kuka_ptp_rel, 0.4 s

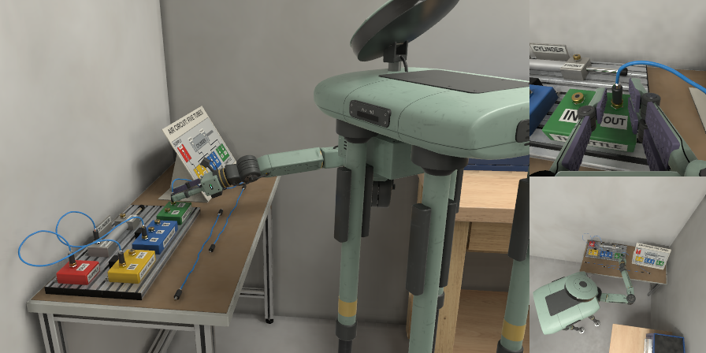R joints 36 86 -95 116 -135 23 43, 732 372 886, 41 85 -34, 90 -43 0, 28. Torso joints 600. Base. Camera -723 735 1462, 86 -40 -33, -43 -90 -2

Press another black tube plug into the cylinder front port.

PTP_REL {A1 4.67, A2 12.70, A3 -2.13, A4 2.74, A5 12.71, A6 -5.85, A7 -4.18}
GRIP(35.8)
